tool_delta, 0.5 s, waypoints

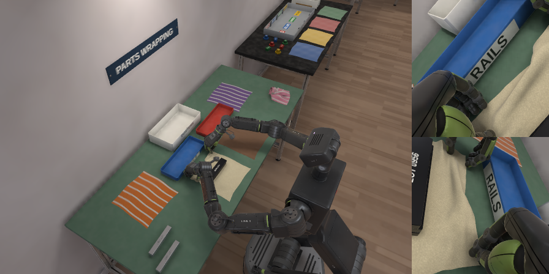R 17 1393 1188, -1 100 0, -88 0 -47, 0, tips 13 53 121, 21 50 126, 2 47 125, -13 47 122, -28 49 109. L -80 1392 1003, -1 100 1, 64 1 -77, 30, tips 15 -24 125, 21 -69 125, 4 -69 125, -12 -69 121, -28 -71 109. Base. Camera 1407, -1 73 69, 100 1 0

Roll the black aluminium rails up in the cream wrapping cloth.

R501501489500500496521t502474504i500516500m502516501r500519500l500520500 L500499490499500512470t502482494i500510498m500505498r500503500l500504500 B500500500
